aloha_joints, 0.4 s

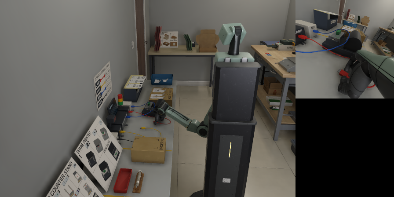R joints -70 13 101 -33 -88 80, 373 505 0, 6 34 -94, 99 -17 0, 9, tips 23 36 128, 24 73 130, 8 54 75, -13 51 67. Torso joints 576. Base. Camera -1513 277 1059, 90 14 -40, 14 -99 -3
[-1.224, 0.234, 1.759, -0.575, -1.537, 1.391, 0.08, 0.023, 0.036, 0.128, 0.024, 0.073, 0.130, 0.008, 0.054, 0.075, -0.013, 0.051, 0.067, 0.576, 0.000, 0.000, 0.000]

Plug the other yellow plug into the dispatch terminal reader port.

[-1.222, 0.232, 1.792, -0.574, -1.562, 1.373, 0.11, 0.022, 0.032, 0.128, 0.023, 0.079, 0.130, 0.008, 0.053, 0.079, -0.013, 0.050, 0.071, 0.577, 0.000, 0.000, 0.001]
